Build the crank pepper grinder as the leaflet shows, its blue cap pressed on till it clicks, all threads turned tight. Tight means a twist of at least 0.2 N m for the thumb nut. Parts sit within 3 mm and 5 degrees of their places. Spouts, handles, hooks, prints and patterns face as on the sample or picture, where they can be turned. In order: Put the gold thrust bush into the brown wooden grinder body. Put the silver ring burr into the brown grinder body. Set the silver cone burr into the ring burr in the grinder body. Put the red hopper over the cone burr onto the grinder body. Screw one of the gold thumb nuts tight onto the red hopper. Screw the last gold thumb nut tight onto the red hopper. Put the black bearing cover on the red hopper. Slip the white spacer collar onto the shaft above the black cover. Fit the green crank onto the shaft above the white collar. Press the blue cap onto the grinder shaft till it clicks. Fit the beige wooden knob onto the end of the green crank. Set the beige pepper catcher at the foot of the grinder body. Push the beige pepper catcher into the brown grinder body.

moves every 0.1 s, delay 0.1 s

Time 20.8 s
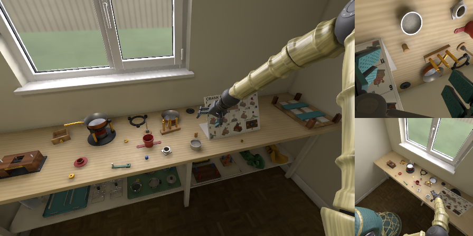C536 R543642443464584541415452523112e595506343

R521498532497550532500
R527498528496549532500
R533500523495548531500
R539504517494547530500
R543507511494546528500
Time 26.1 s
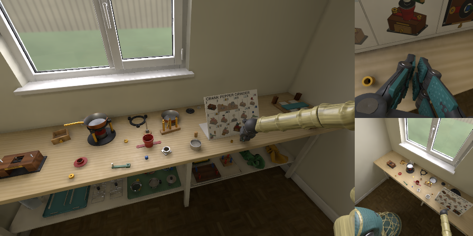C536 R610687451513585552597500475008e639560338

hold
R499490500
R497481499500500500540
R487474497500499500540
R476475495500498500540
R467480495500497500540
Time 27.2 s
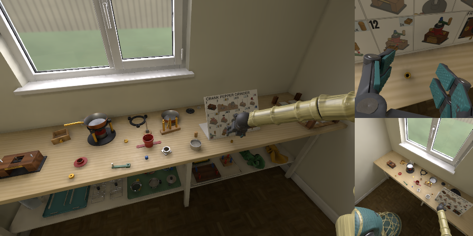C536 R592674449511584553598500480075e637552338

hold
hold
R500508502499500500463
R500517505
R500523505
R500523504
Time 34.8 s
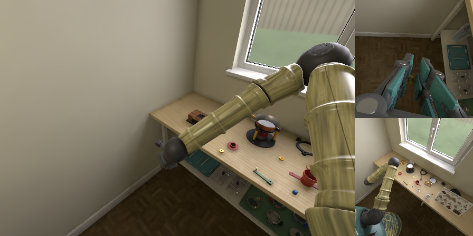C536 R483652373475585546588501547015e598534356

B500500553
B500500546
R501500499 B500500539
B500500532
B500500524
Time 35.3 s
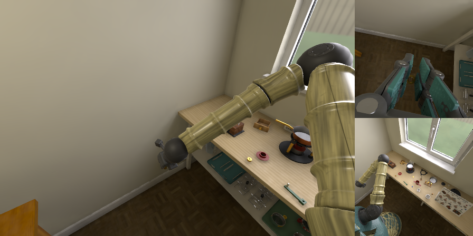C536 R483652373475585546588501547015e597534357

R501499500 B500500516
B500500508
B503500498
B509500488
B518500477
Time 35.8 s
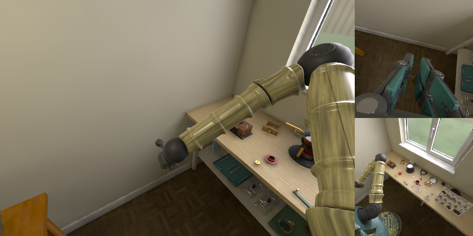C536 R483652373475585546588501547015e595534359

R501501502 B526499467
B534499457
R502500501500500500500 B541498449
R501500500 B547498441
B553497435
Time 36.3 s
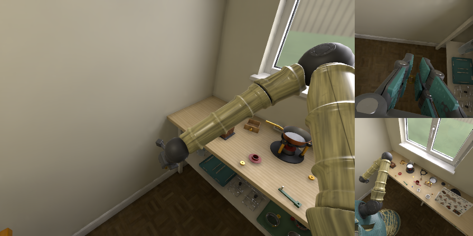C536 R484652373475585546588501547015e593534358

B557496428
B561496424
R502500500 B563495423
B565495420
B565495422
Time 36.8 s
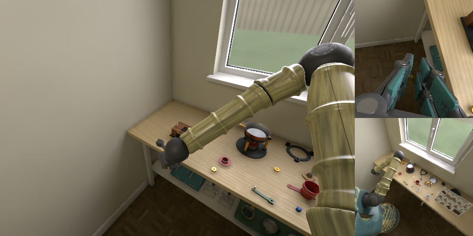C536 R484652373475585546588501547015e592534357

B563495424
B561496425
B557496431
B553496435
R499499499 B547497442
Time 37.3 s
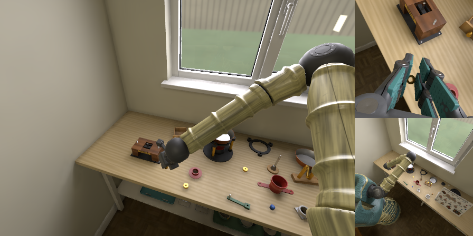C536 R484652373475585546588501547015e593534357

B541497451
B533498459
B526498470
R499499498 B518499480
R498499499 B509499490
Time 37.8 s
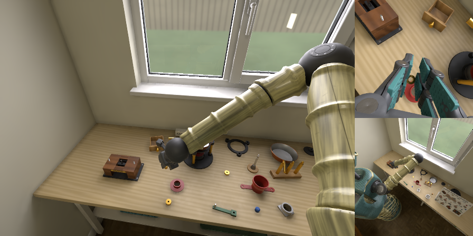C536 R484652373475585546588501547015e595534357

R497499499
hold
hold
hold
hold
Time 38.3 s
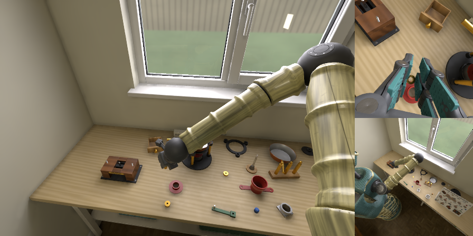C536 R483652373475585546588501547015e595534358

hold
hold
R500500499
hold
R500500500 B500500500
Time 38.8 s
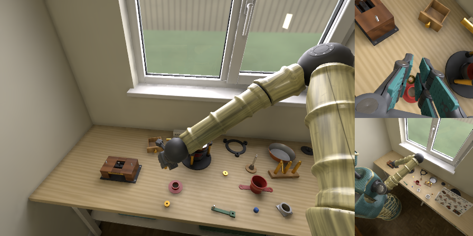C536 R483652373475585546588501547015e595534358

R493500501500499500500
R483500503500498500500
R472502506500497500500
R463503508500496500500
R454503510500495500500
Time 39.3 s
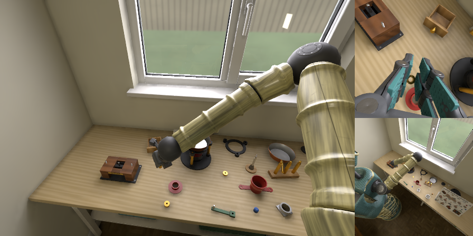C536 R475653375473585545587501550015e589534360

R447502511500494500500
R443503512501493500500
R441504512501492500500
R442504512500493500500
R443504512500494501500
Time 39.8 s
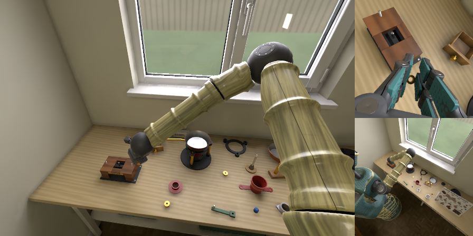C536 R445655381469585542580500560015e563535366

R447504511500494501500
R454503510501495501500
R464502509501496501500
R474502506
R484501504500499500500
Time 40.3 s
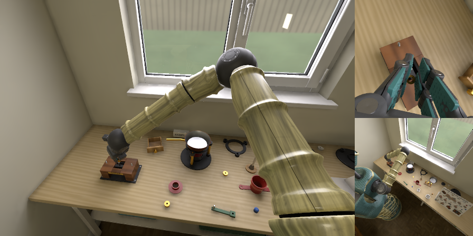C536 R421657387465585539574500567015e541539368

hold
hold
hold
hold
hold
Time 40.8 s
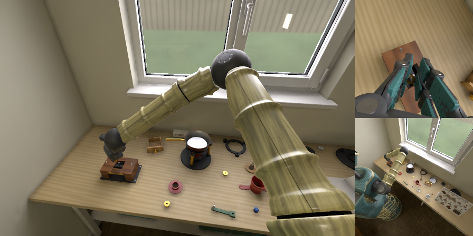C536 R418657388465585539574500567015e537540368

hold
R500501500
hold
R500500500
hold
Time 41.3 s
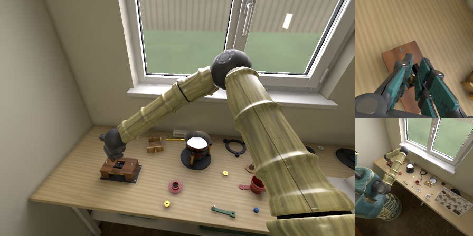C536 R418658388465585539574500567015e537540368

hold
R500500500
R500502501
R500504502
R500505503
R500505503
R500504503
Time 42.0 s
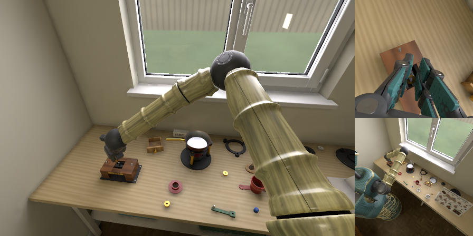C536 R418659389465585539574500567015e537541368

R500504503
R500505502
R500505502
R500505503
R500505502
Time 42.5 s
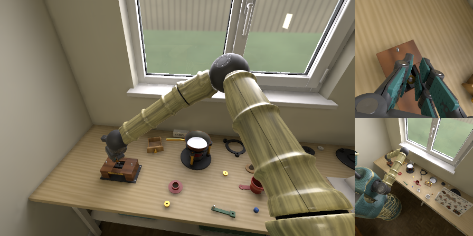C536 R418661390465585539574500567015e537543368

R500505501
R500505501
R500505501
R500505500
R500506499
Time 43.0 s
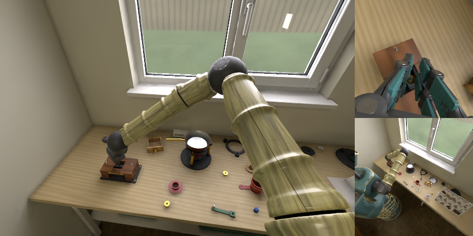C536 R418664391465585539574500567015e536546369

R500506499
R500506500
R500506500
R500505500
R500504499
